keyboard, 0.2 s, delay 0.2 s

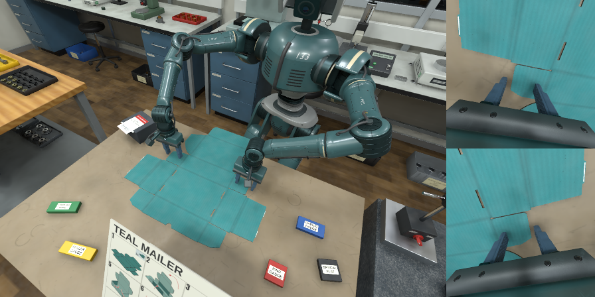R -195 704 613, 8 100 -4, -89 9 44, 54. L 107 704 461, -6 100 3, -89 -7 45, 55. Base. Camera 719, 2 74 68, 100 -3 0

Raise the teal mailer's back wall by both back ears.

L> f1 w1
